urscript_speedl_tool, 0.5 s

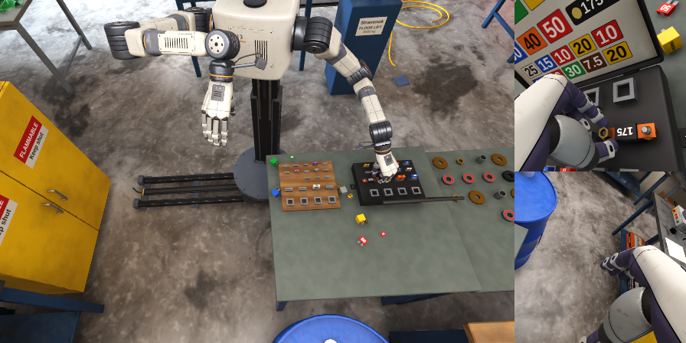R -112 639 523, 0 100 0, -22 0 -98, 96, tips 15 -12 123, 21 106 124, 4 106 125, -13 107 122, -28 104 102. L 470 1065 575, 0 100 0, -44 0 90, 7, tips 16 -28 125, 16 -58 126, 7 -43 74, -10 -41 66, -22 -39 60. Base. Camera 2019, -3 86 50, 100 4 0

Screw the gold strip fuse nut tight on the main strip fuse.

speedl(in_tool([0.000, 0.000, 0.000, 0.00, 0.00, 0.00]), a=5) # right
rq_move(0) # right
set_thumb([0.000, 0.000, 0.000]) # right
set_index([0.000, 0.000, 0.000]) # right
set_middle([0.000, 0.000, 0.000]) # right
set_ring([0.000, 0.000, 0.000]) # right
set_little([0.000, 0.000, 0.000]) # right
speedl(in_tool([0.000, 0.000, 0.000, 0.00, 0.00, 0.00]), a=5) # left
rq_move(255) # left
set_thumb([0.003, -0.059, -0.023]) # left
set_index([0.011, 0.051, -0.028]) # left
set_middle([0.001, 0.000, -0.005]) # left
set_ring([0.000, 0.000, -0.004]) # left
set_little([0.001, -0.002, -0.003]) # left
set_base([0.000, 0.000, 0.000])
